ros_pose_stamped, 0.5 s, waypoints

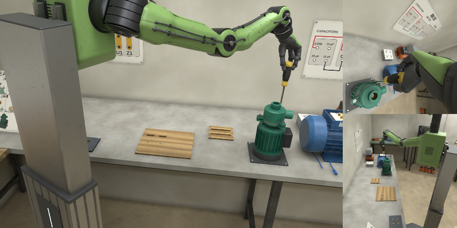R 696 -446 385, -17 -19 -97, 95 -29 -11, 34, tips 14 22 124, 24 71 126, 6 71 125, -10 40 64. Base. Camera -530 -760 767, 72 52 -46, 60 -80 2
pose: {position: {x: 0.6959, y: -0.4462, z: 0.3852}, orientation: {x: 0.794, y: 0.595, z: -0.127, w: 0.025}}
gripper: {position: 0.0345}
thumb: {thumb_x: 0.0142, thumb_y: 0.0218, thumb_z: 0.1243}
index: {index_x: 0.0236, index_y: 0.0713, index_z: 0.1255}
middle: {middle_x: 0.0059, middle_y: 0.0711, middle_z: 0.1250}
ring: {ring_x: -0.0098, ring_y: 0.0405, ring_z: 0.0645}
base: {forward: 0.0000, left: 0.0000, turn_left: 0.000}

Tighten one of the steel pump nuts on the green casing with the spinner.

pose: {position: {x: 0.6948, y: -0.4436, z: 0.3844}, orientation: {x: 0.586, y: 0.741, z: -0.241, w: 0.222}}
gripper: {position: 0.0343}
thumb: {thumb_x: 0.0144, thumb_y: 0.0218, thumb_z: 0.1244}
index: {index_x: 0.0236, index_y: 0.0714, index_z: 0.1255}
middle: {middle_x: 0.0059, middle_y: 0.0707, middle_z: 0.1256}
ring: {ring_x: -0.0098, ring_y: 0.0404, ring_z: 0.0652}
